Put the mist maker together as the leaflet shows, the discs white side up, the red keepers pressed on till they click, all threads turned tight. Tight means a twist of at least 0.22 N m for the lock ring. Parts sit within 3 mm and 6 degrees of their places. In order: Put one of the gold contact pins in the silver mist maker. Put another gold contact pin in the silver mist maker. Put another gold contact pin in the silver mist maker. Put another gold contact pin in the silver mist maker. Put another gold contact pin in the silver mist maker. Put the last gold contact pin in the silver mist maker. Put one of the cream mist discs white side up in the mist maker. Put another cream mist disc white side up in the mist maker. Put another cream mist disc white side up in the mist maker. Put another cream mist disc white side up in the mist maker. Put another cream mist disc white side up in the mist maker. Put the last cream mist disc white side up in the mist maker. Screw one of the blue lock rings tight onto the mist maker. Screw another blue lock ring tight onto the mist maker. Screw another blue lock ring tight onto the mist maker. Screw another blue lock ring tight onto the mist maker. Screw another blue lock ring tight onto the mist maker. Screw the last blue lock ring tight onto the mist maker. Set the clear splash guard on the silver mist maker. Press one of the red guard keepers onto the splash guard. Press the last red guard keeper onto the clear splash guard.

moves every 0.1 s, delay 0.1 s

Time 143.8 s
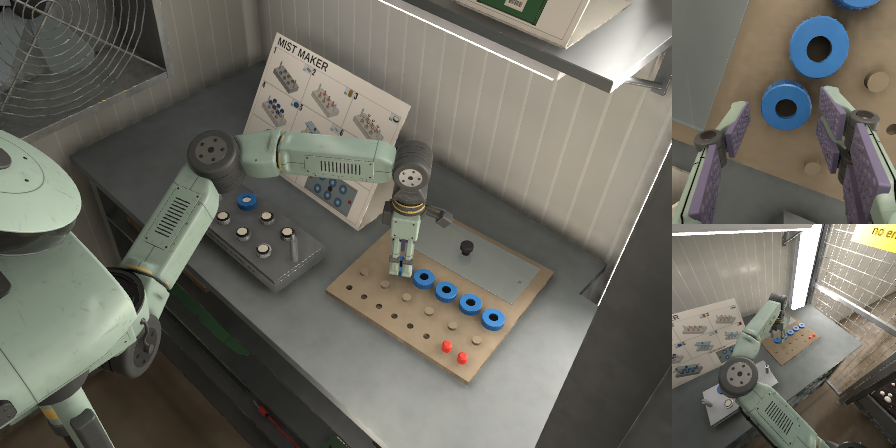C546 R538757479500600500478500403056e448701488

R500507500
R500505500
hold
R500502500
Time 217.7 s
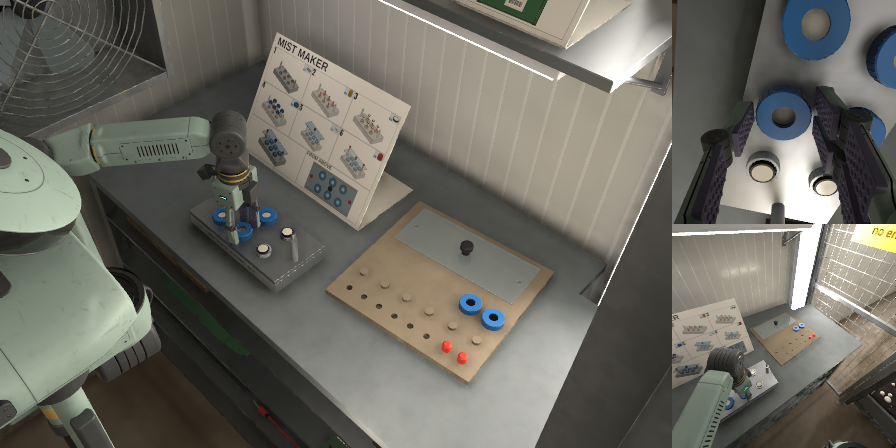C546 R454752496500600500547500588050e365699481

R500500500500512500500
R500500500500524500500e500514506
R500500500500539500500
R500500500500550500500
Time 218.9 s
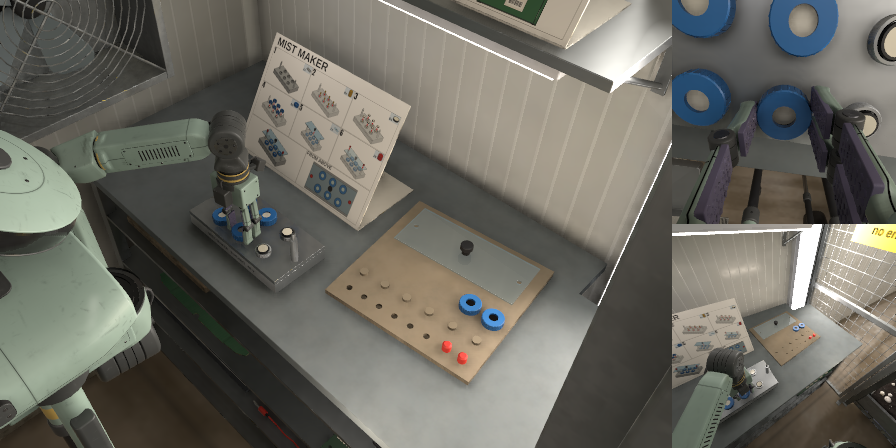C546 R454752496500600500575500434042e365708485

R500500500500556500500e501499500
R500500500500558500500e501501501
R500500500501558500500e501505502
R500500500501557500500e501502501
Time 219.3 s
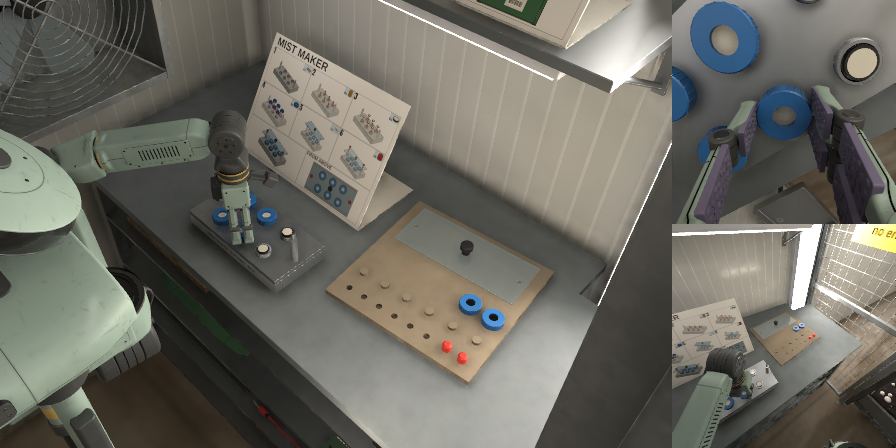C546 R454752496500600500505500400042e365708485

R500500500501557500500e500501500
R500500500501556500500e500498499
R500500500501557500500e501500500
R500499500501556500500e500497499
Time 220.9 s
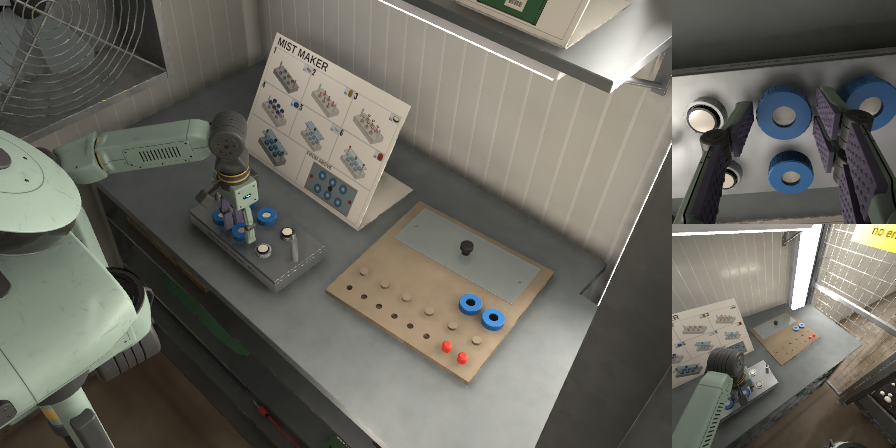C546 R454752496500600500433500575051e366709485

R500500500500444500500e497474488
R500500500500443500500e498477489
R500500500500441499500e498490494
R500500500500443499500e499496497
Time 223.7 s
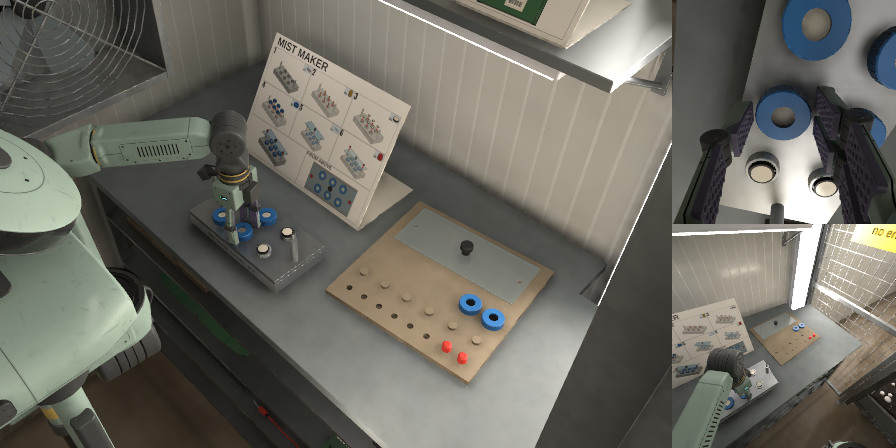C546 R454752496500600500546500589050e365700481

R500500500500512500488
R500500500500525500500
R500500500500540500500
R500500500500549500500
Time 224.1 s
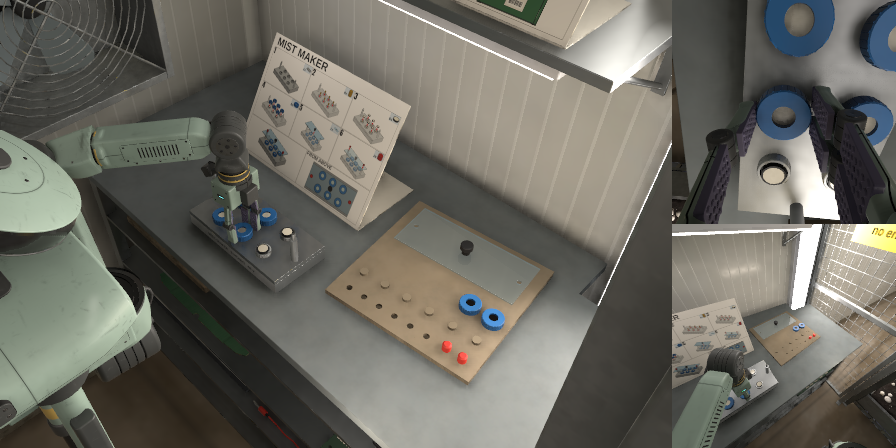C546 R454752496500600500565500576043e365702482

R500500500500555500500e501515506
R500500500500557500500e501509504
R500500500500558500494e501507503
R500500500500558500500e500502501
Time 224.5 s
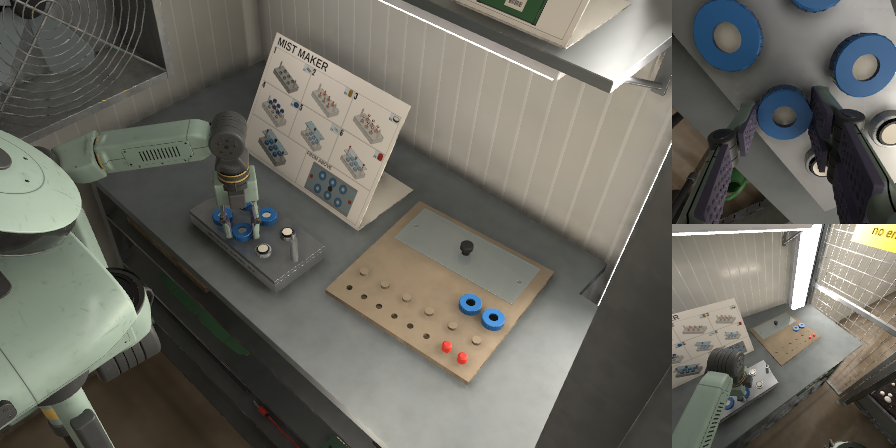C546 R454752496500600500600500509042e365708485

R501500500500557500500e501502501
R501500500500558500500e500497499
R501500500500558500500e500500500
R501500500500558500500e500497499
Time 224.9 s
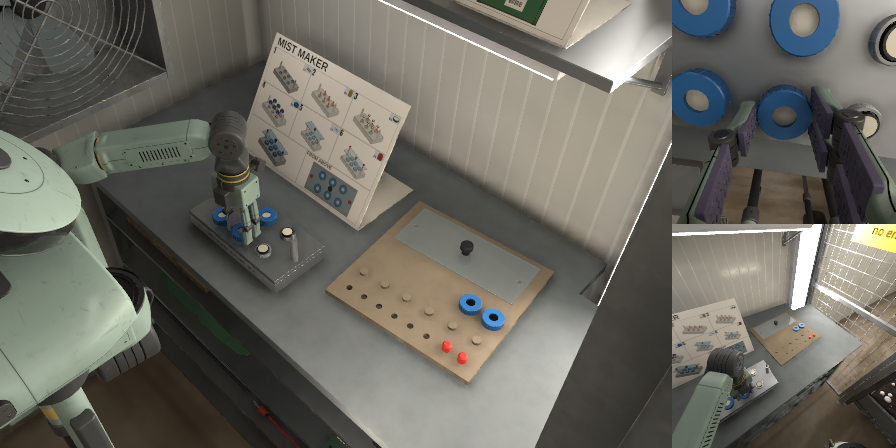C546 R454752496500600500575500434042e366709485

R501500500500557500500e500502501
R501500500500557500500e500497499
R501500500500558500500e500502501
R501500500500557500500e501499500
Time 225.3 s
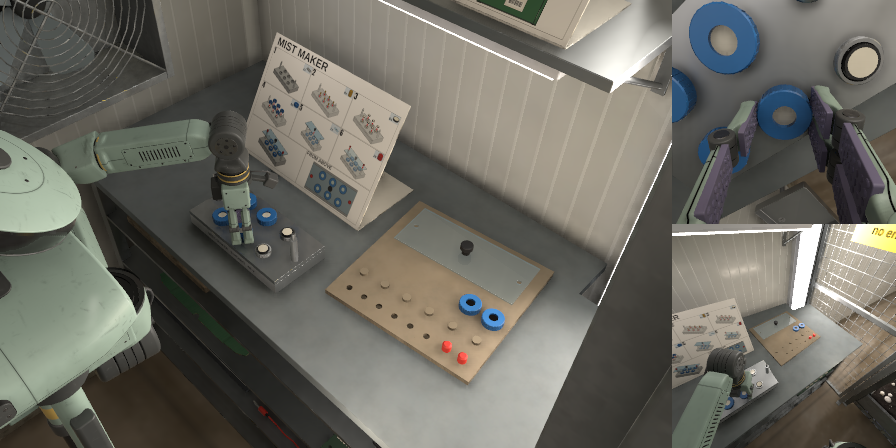C546 R454752496500600500505500400042e365708485

R501500500500557500500e500502501
R500500500500556500500e500497499
R500499499500556500500e500500500
R500499499500557500500e500497499
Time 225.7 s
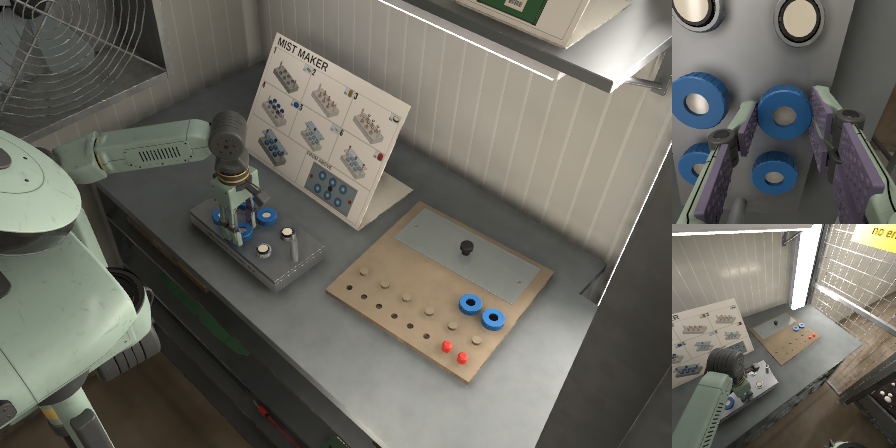C546 R454752496500600500431500427042e365709485

R500499499500557500500e501502501
R500499500500558500500e500498499
R500499500500558500500e500500500
R500499500500558500500e500497499
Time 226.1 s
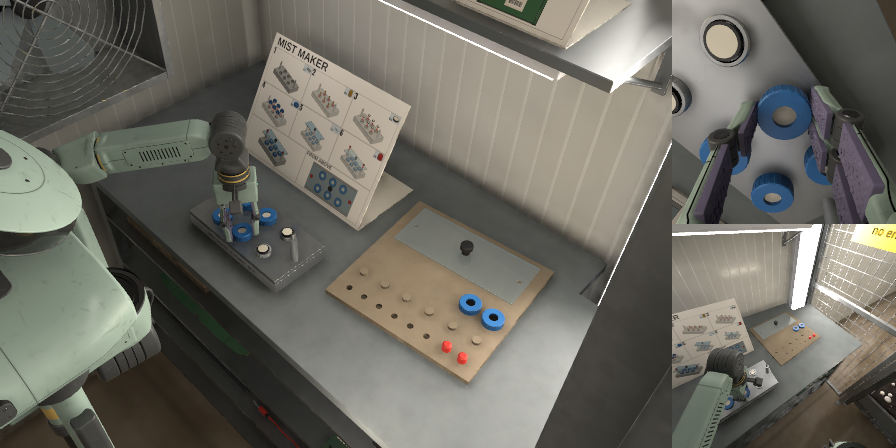C546 R454752496500600500400500498042e365709485

R500499500500558500500e500501501
R500499500500554500500e500497499
R500499500500546500500
R500499500500533500510
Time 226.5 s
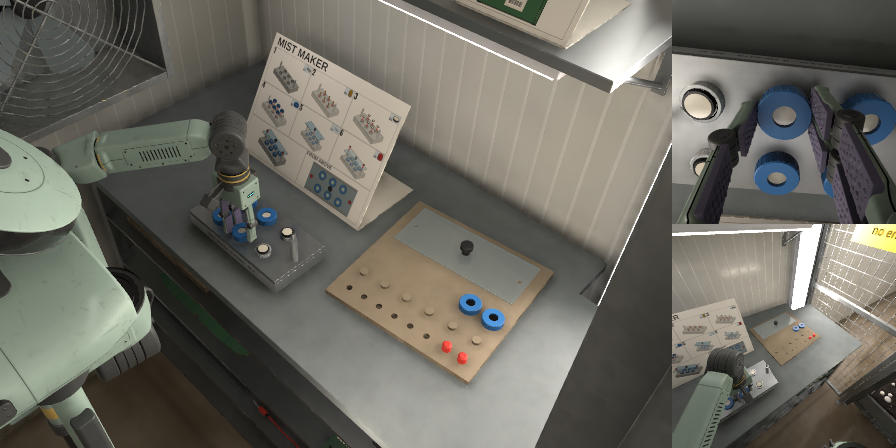C546 R454753496500600500428500570042e365708485

R500500500500512500508
R500500500500490500500e498493497
R500501500500467500500
R500500500500452500500
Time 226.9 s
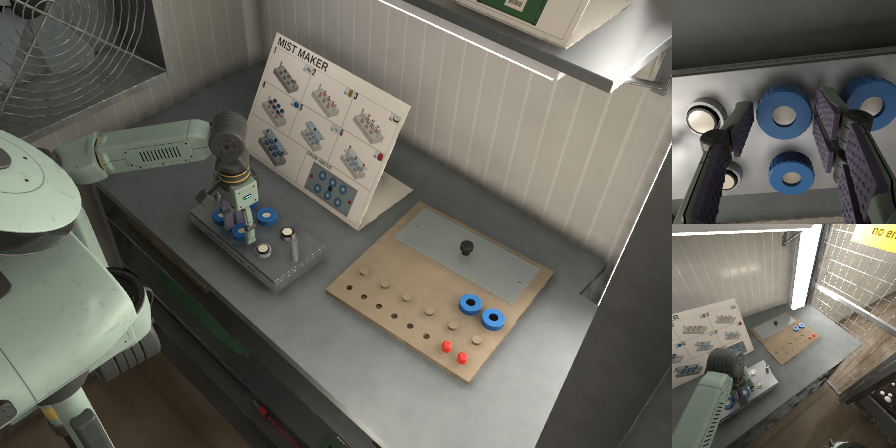C546 R454752496500600500434500575050e366709486

R500500500500443500500
R500500500500443500500
R499500500500442500500e499489494
R499500500500442500500e499500499
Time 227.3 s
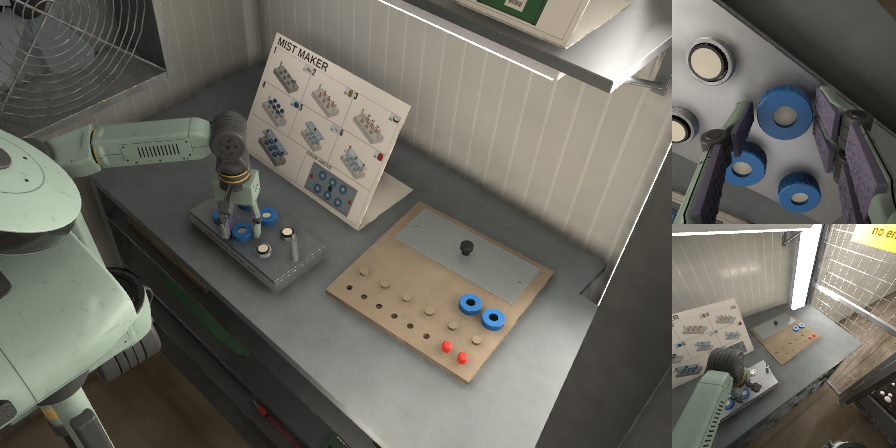C546 R454753496500600500400500506050e365700482

R500500500500443499500e499502500
R501500500500443500500e500499500
R500500500500443500500e500498499
R500500500500443500500e500504502
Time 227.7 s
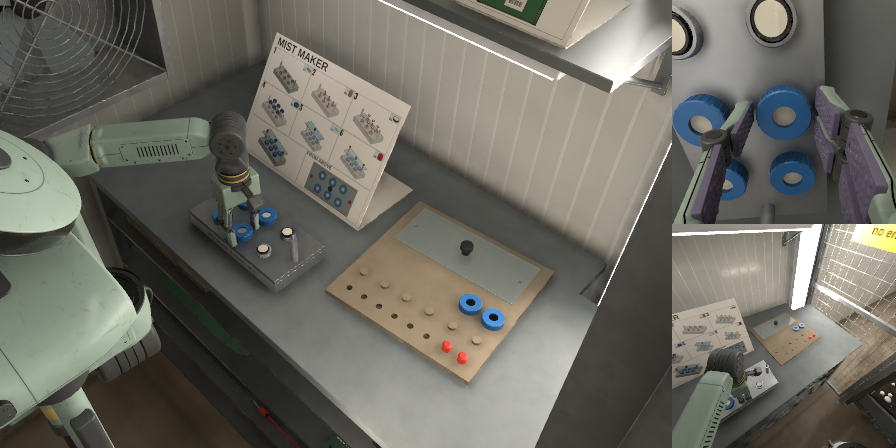C546 R454753496500600500427500432050e365700481

R500500500500443500500e499498499
R500500500500443500500e501501501
R500500500500442500500e500499499
R500500500500442499500e500503501
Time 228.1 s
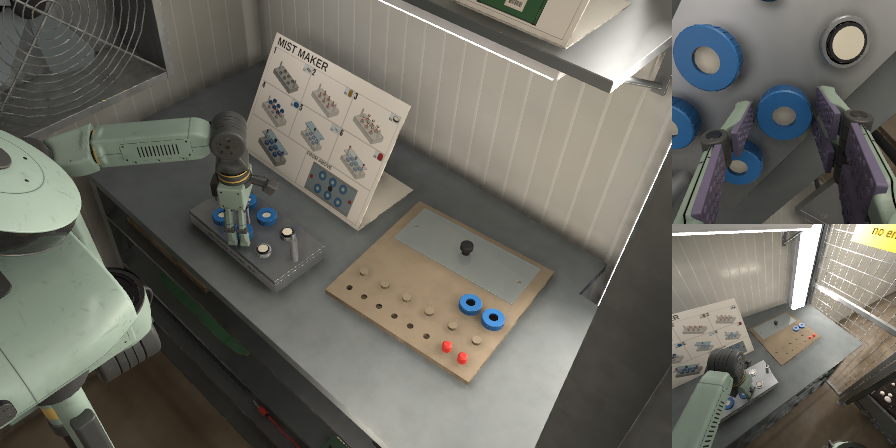C546 R454753496500600500498500400050e365699481

R500500500500441500500e500497499
R500500500500442500500e500500500
R500500500500442500500e500502501
R500500500500442500500e500501500
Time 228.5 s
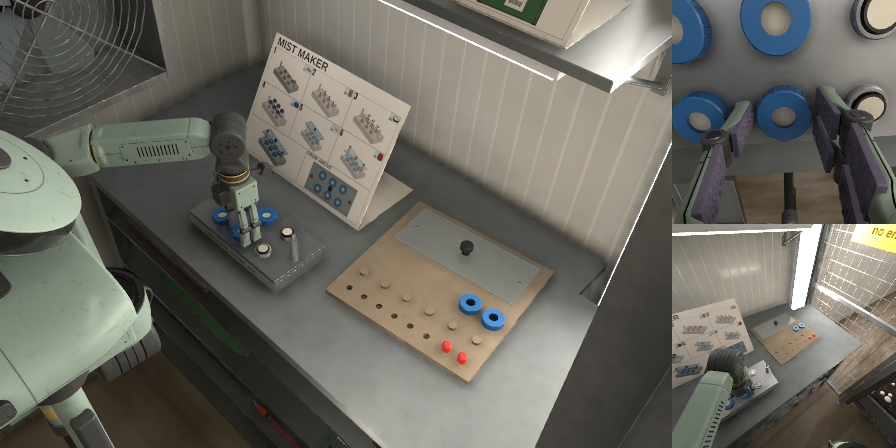C546 R454753496500600500572500431050e365699481

R500500500500443500500e500499500
R500500500500442500500e500498499
R500500500500442500500e501503502
R500500500500444500500e500498499
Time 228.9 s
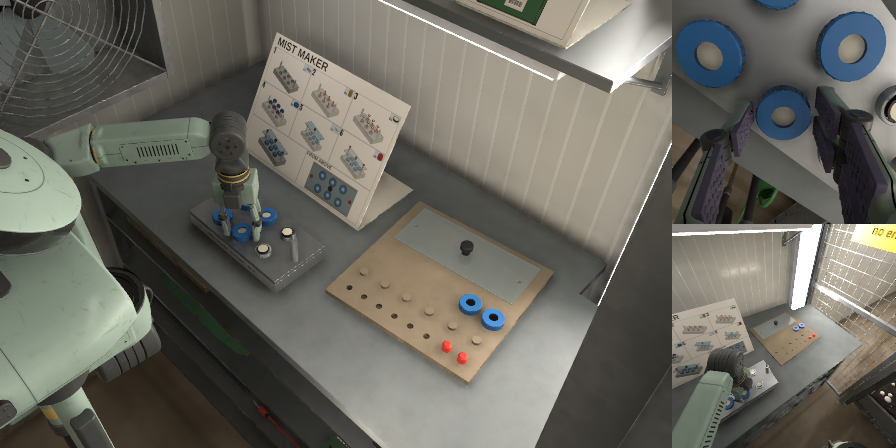C546 R454753496500600500600500504050e365699481

R500500500500453500500e500496498
R500500500500465500500e500503501
R500500500500481500500
R500500500500493500500
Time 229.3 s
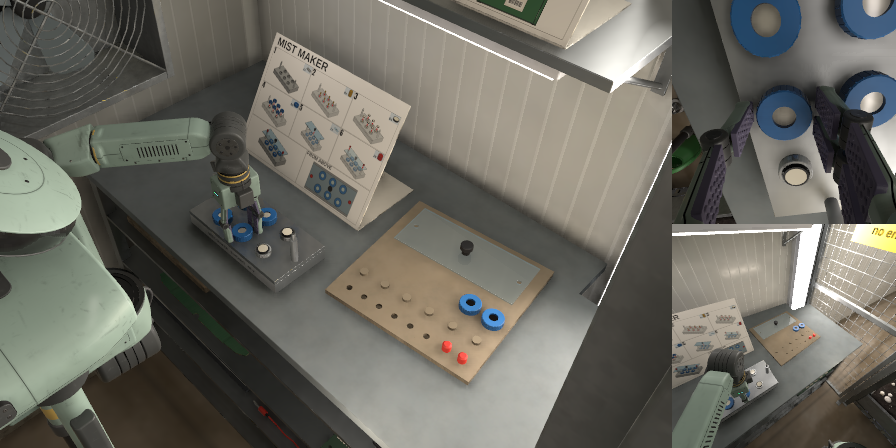C546 R454753496500600500580500560050e365699481

hold
hold
R500500500500512500486
R500500500500525500500e501514507
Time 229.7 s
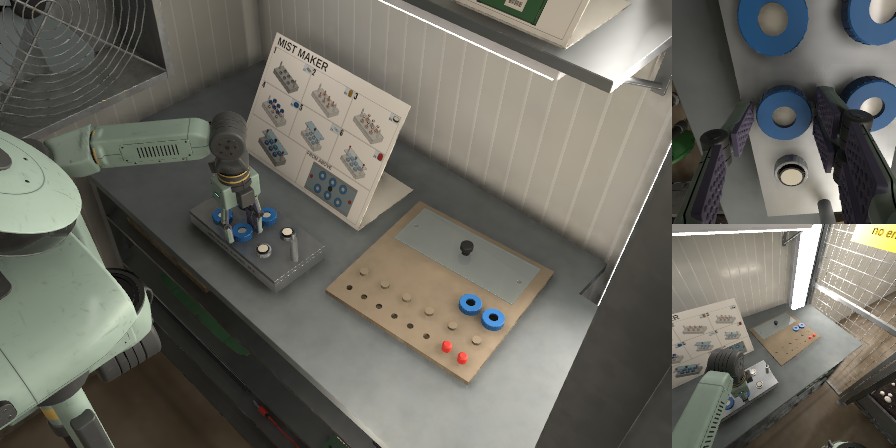C546 R454753496500600500579500561050e365700481

R500500500500538500500
R500500500500547500500
R500500500500552500500e502512505
R501500500500553500492e501504502
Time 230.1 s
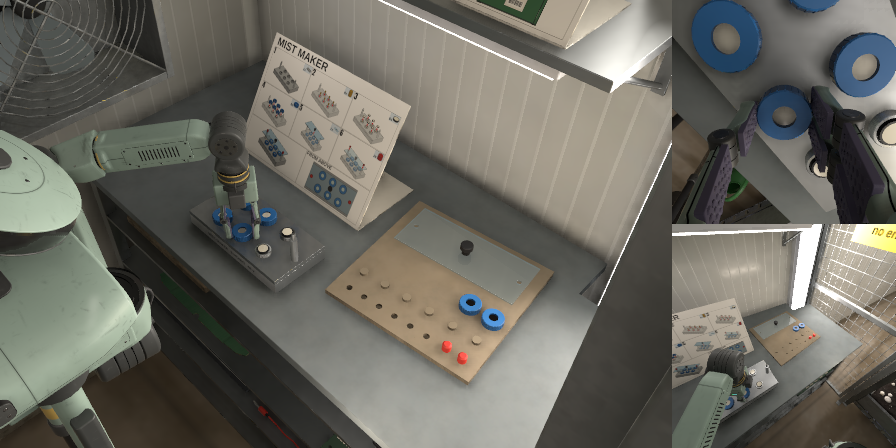C546 R454752496500600500600500509043e365707484

R501500500500553500500e501504502
R500500500500553500500e501501501
R500500500500553500500e501502501
R500500500500553500500e500495498
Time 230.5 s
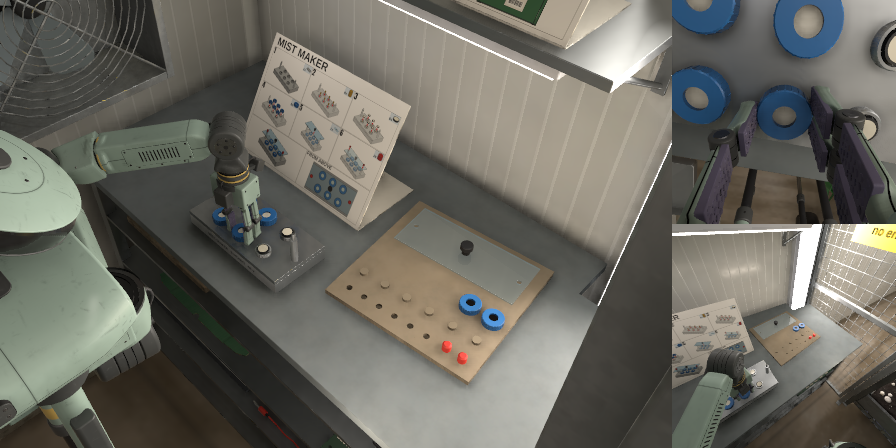C546 R454753496500600500579500438042e365709485

R500500500500553500500
R500500500500553500500e501499500
R500500500500553500500e501501501
R500500500501554500500e500495498
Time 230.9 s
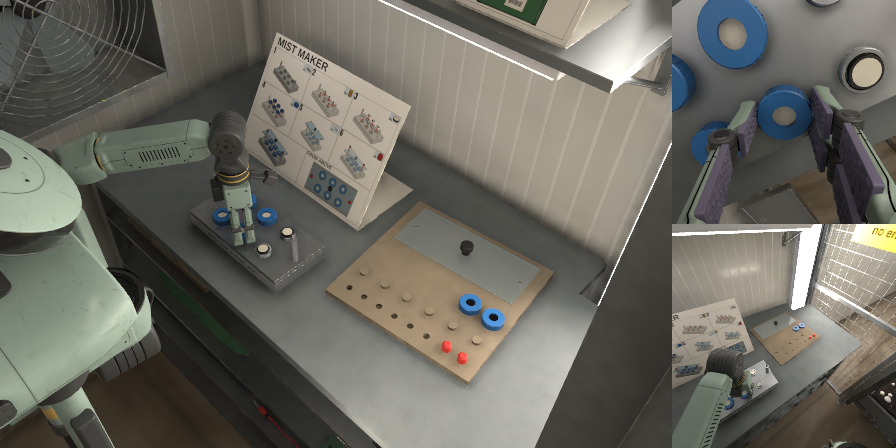C546 R454753496500600500516500401042e365709485

R500500500501554500500e502502501
R500500500501553500500e501500500
R500500500501553500500e500500500
R500500500501552500500e501502501
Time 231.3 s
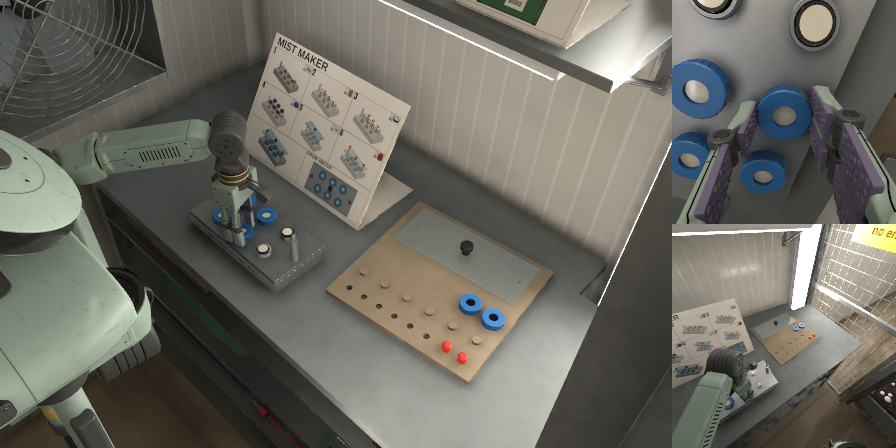C546 R454753496500600500444500417042e365709485

R500500500501544500500e500498499
R500500500501535500500e499496498
R500500500501525500500
R500500500500519500500
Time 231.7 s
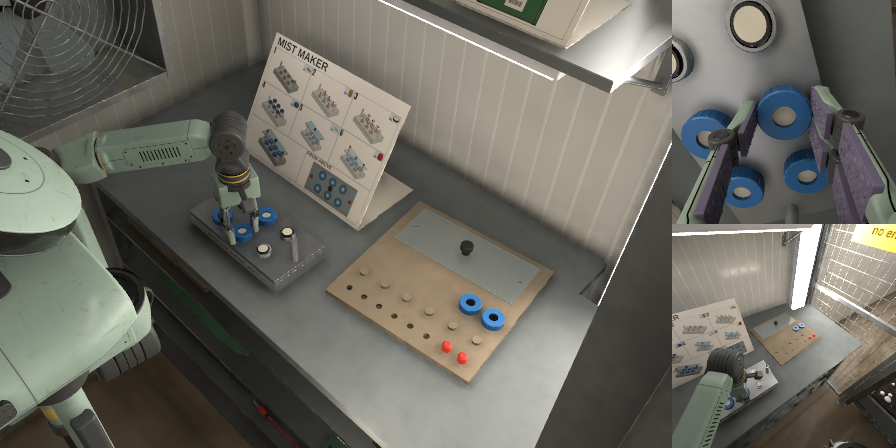C546 R454753496500600500408500461042e366708485

R500500500500515500500
R500500500500514500500e499496498
R500500500500514500500e498488495
R500500500500515500500
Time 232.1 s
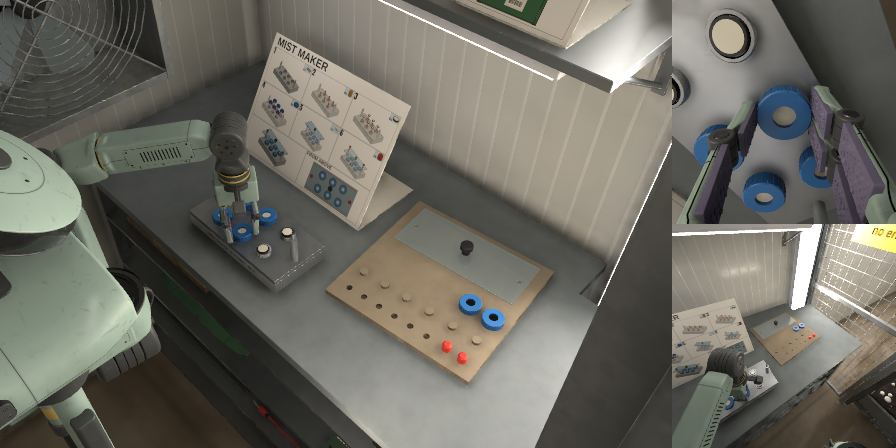C546 R454753496500600500402500482042e366709486

R500500500500515500500
R500500500500515500500
R500500500500515500500
R500500500500515500500
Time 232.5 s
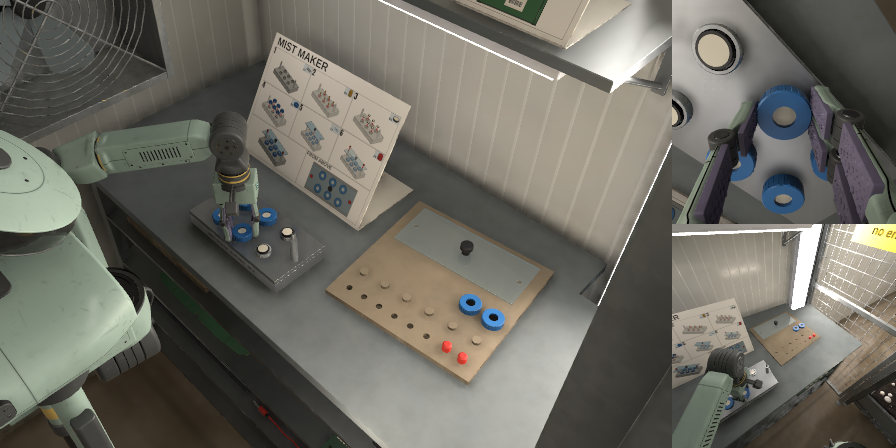C546 R454753496500600500400500503042e366708485

R500500500500516500500e501502501
R500500500500516500500e499495498
R500500500500496500500e500500500
hold
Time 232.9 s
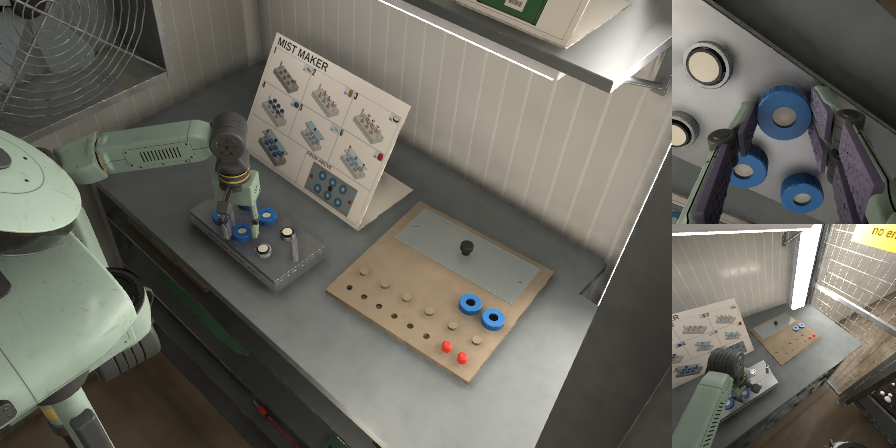C546 R454753496500600500402500521042e366709486

hold
hold
hold
R500500501500499500510
hold
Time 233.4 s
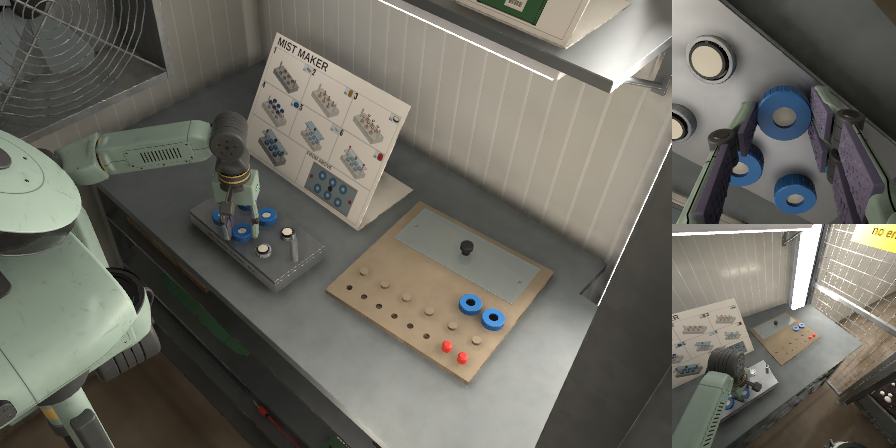C546 R454753496500600500401500513042e366710486

R500500500
hold
R500497500
R500490500
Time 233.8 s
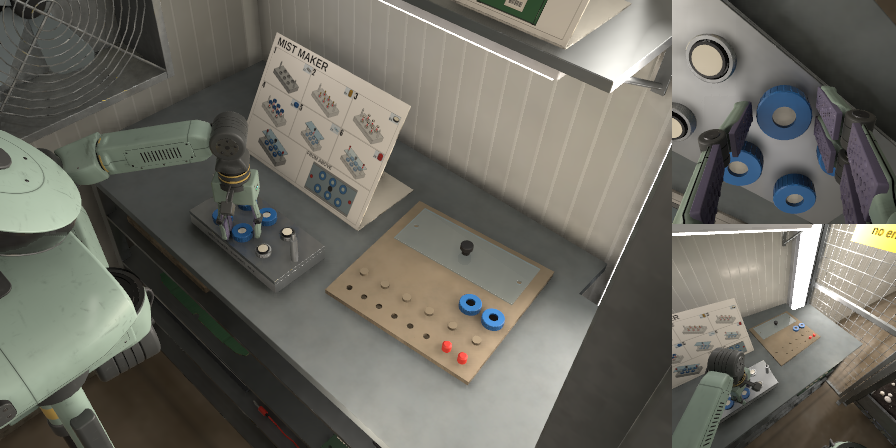C546 R454753496500600500401500512052e366710486

R502480499
R506468497
R515461494500498500500
R530462489500495500500
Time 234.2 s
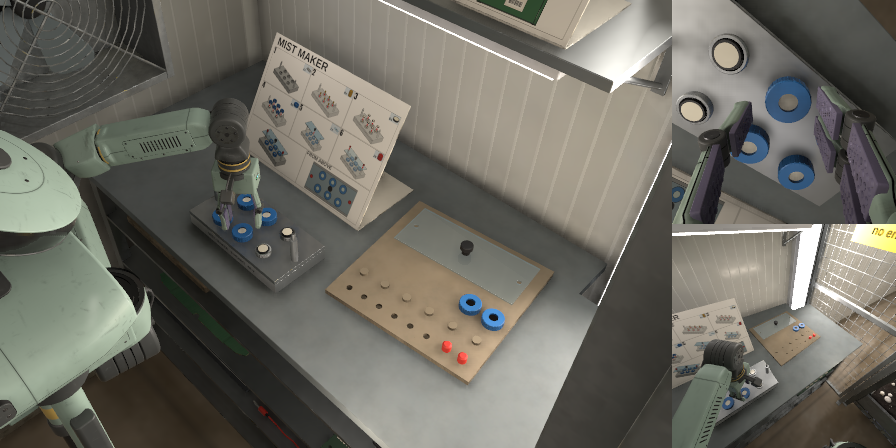C546 R455743495500600500401500512052e368706486

R544469484500490500504
R555479480500484500500
R561489478500479500500
R562496477500477499500e559486508
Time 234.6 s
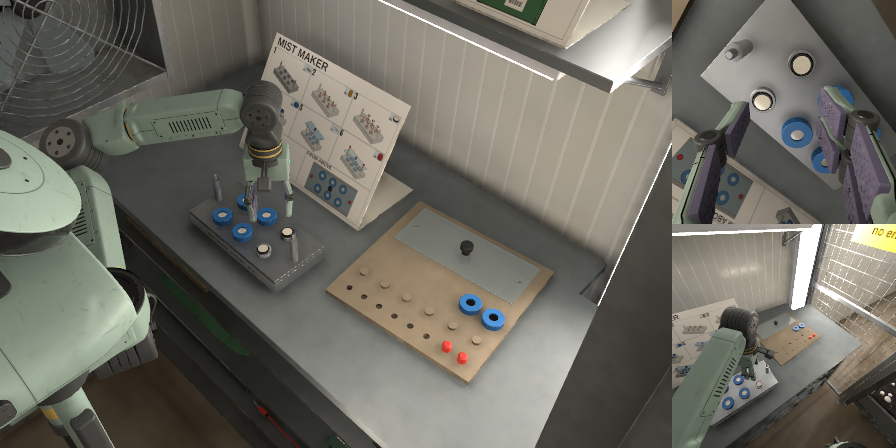C546 R474731489499600500400499495056e384694488

R563499477500476499500e564502512
R563501477500476499500e565504508
R563502477500476499500e566505503
R563501477501476499500e565503496
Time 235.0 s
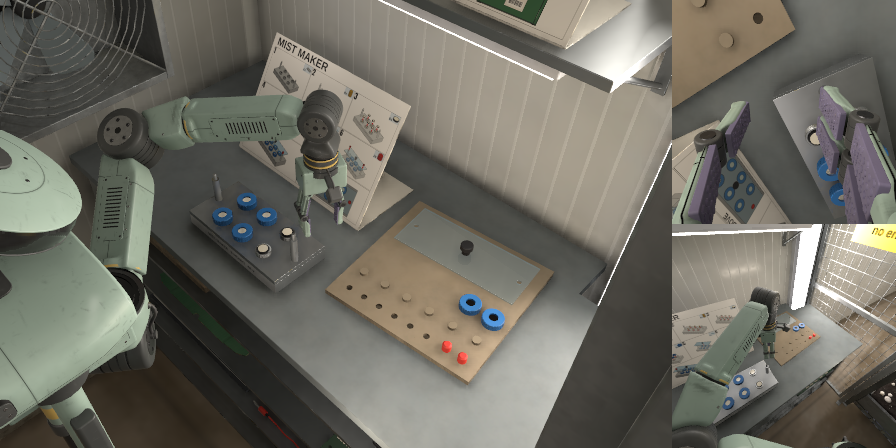C546 R500731479499600500407499462056e410691492

R563501477501476499500
R563501477501476499500
R564502476500475499500e564507482
R564505477500475499500e564512479
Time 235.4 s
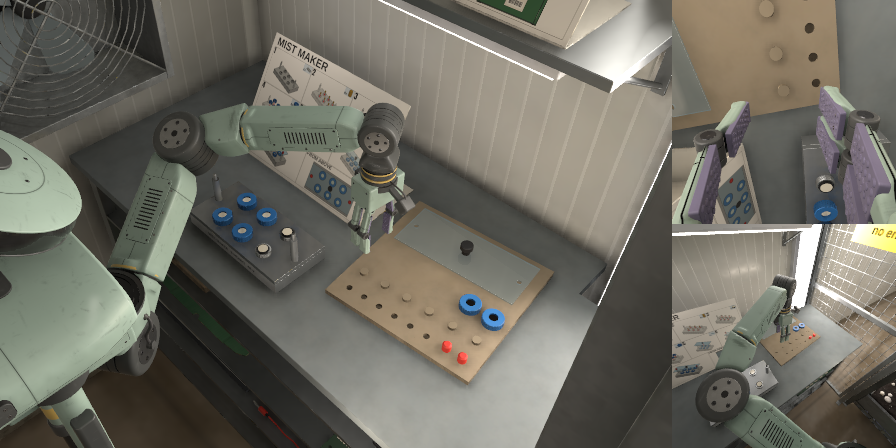C546 R525730470499600500426500433056e436690487

R562509479500476499500
R561511478501477499500
R561517478501477499500
R557526480501480499500
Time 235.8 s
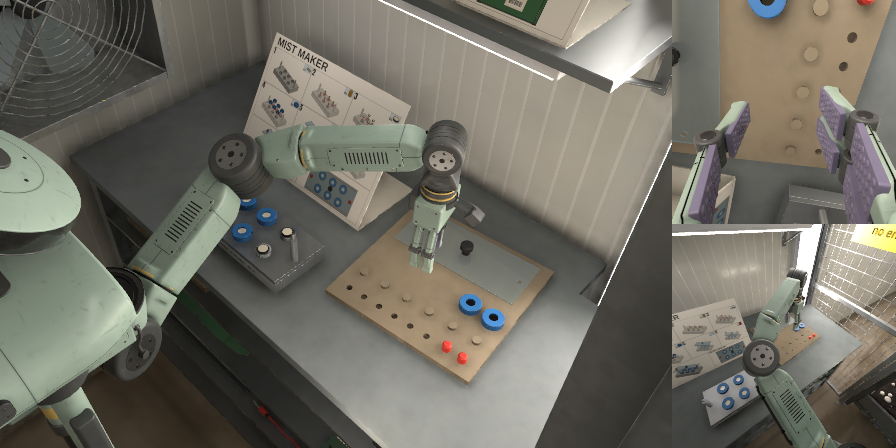C546 R551733461499600500452499412056e462694476

R548532484501485499500
R535537489501492499500
R523539493
R511534498500499499500
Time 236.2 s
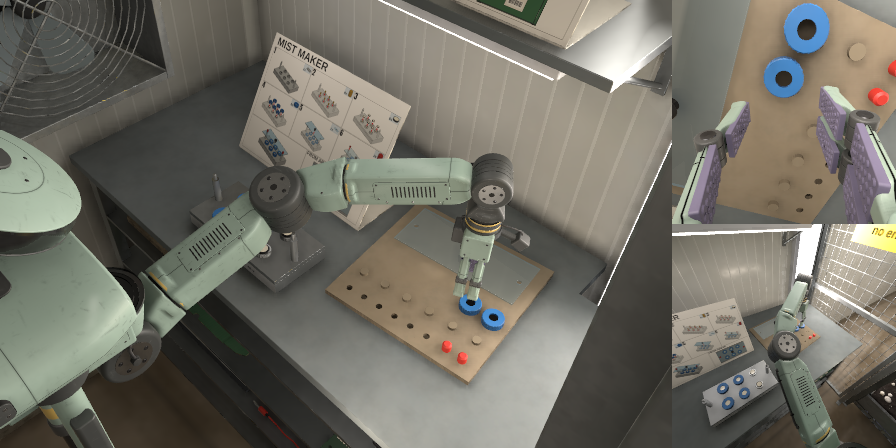C546 R568746454499600500468500405056e480701463

R504524501
R501511501
R500504500
hold
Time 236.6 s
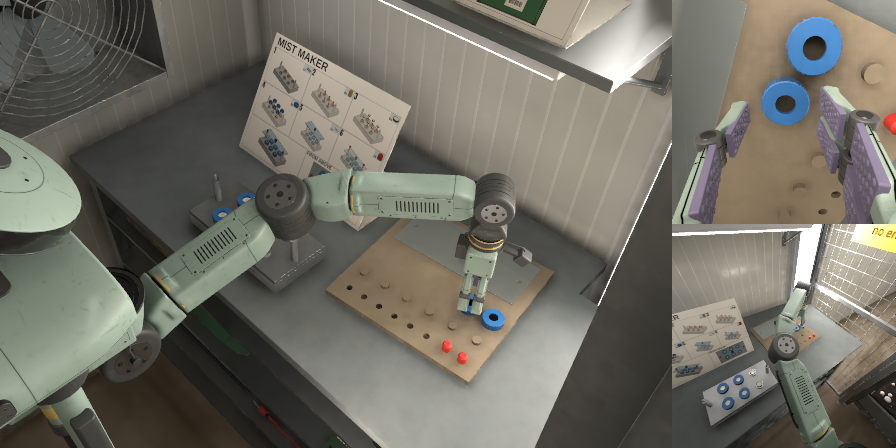C546 R570754454500600500469500405056e481706463

hold
R499505500
R499510500
R500513500
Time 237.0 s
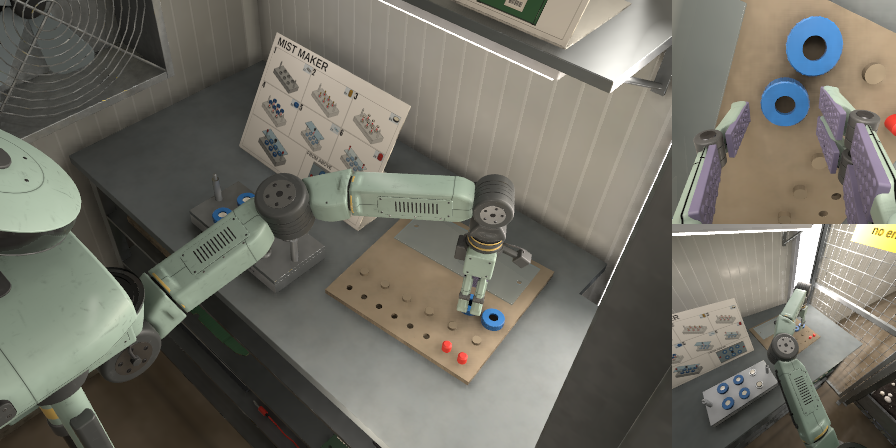C546 R570755454500600500469500405056e481706464

R500511500
R500508499
R500505500
R500503500
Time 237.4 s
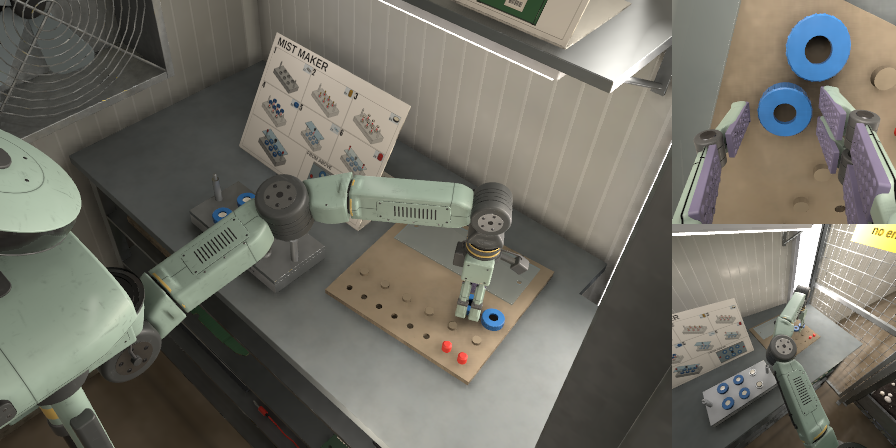C546 R570759454500600500469500405056e481708465

R500502500
R500501500500500500482
hold
hold
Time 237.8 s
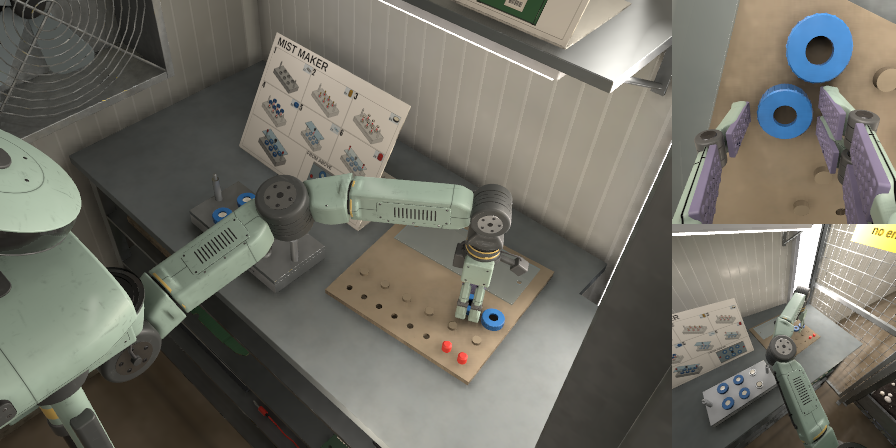C546 R570760454500600500469500405054e481708465

hold
hold
hold
R500500500500500500494
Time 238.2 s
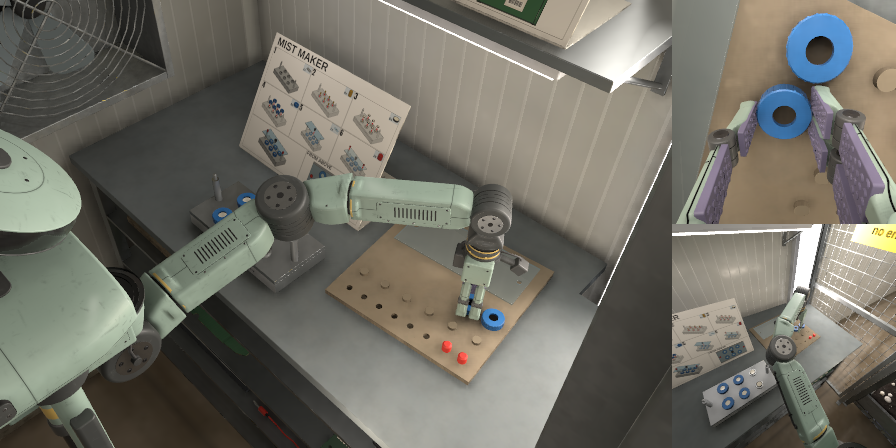C546 R570760454500600500469500405043e481708465

hold
hold
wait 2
R500492500
R499481500
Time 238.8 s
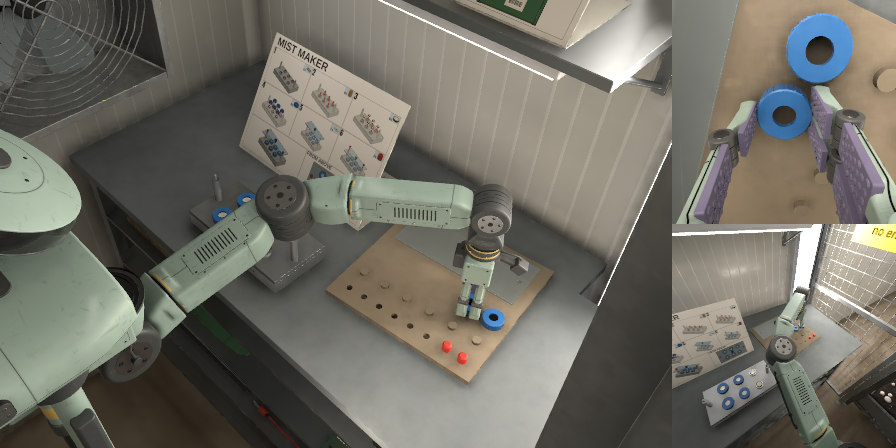C546 R570760454500600500469500405042e481708465

R496468501
R490460504500497500500
R480458509500489500500
R470460514500478500500
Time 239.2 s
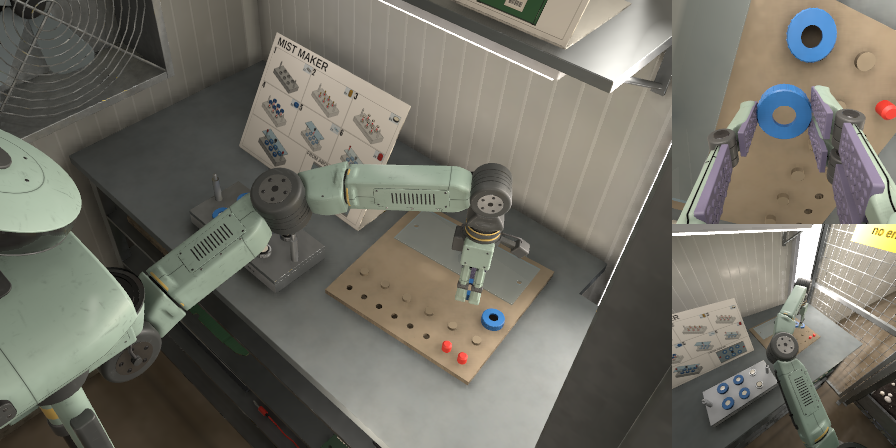C546 R568747455500600500472500404042e480703464

R459465520500464500500
R451473523500454501500
R445480526500447501500e449484532
R442485527499445501500e447494534
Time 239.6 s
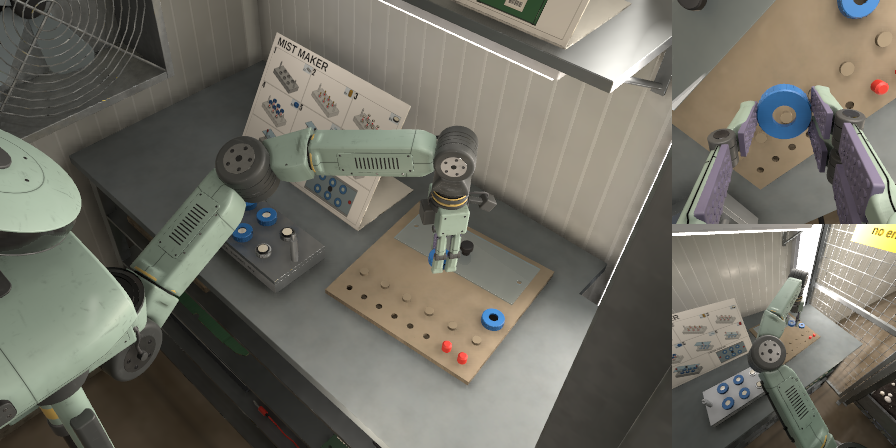C546 R550734463501600501524501403042e465693473

R442489528499445500500e446497531
R441493528499445501500e445499527
R441496528499445501500e443500522
R440499528499444501500e442503520
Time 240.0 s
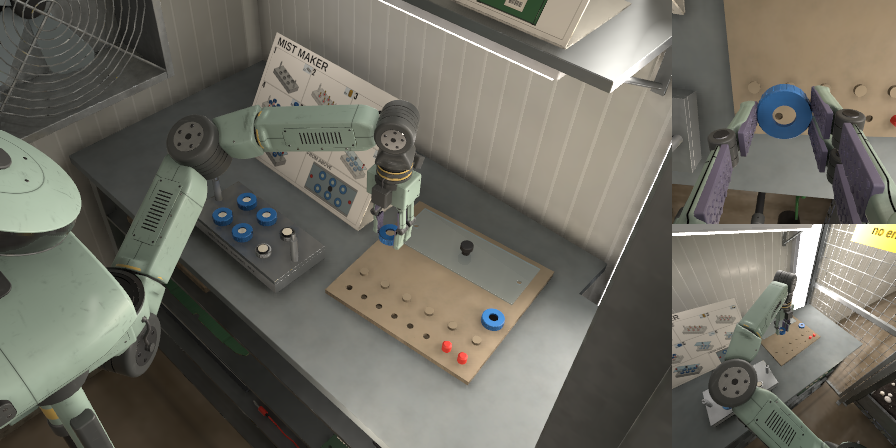C546 R526729474501600501585500447042e442690485

R441500527499445501500e442504515
R441500528499445501500e440498508
R441501528500446501500e441499503
R441503528500445501500e441503501
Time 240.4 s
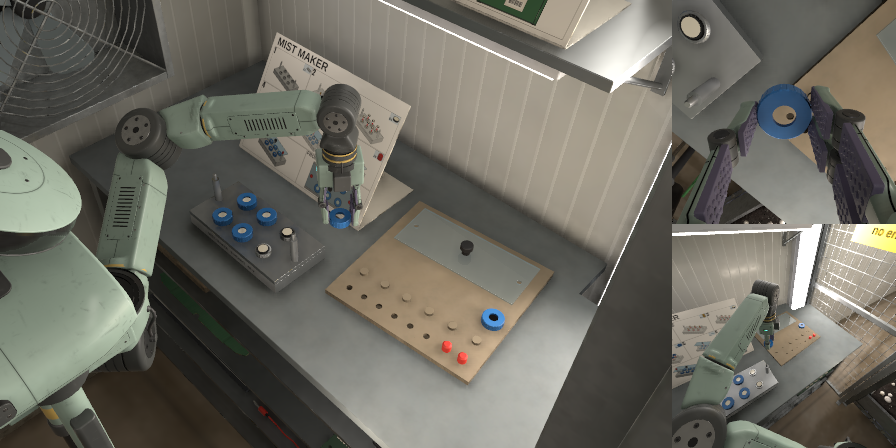C546 R502729485500600500598499522042e418690491

R446513525500451500500e445506498
R454523522499460500500
R467535516499474501500
R479540510499486501500
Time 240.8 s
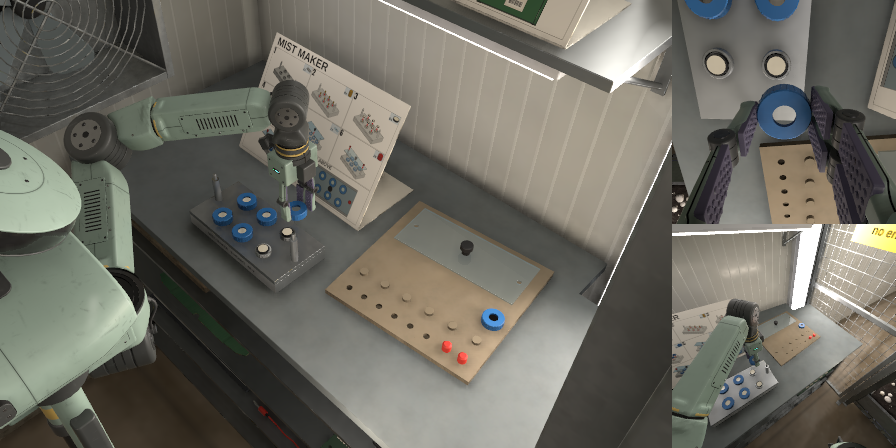C546 R481735494500600500565499576042e395692490

R491535505500495500500
R496525502
R499513500
hold
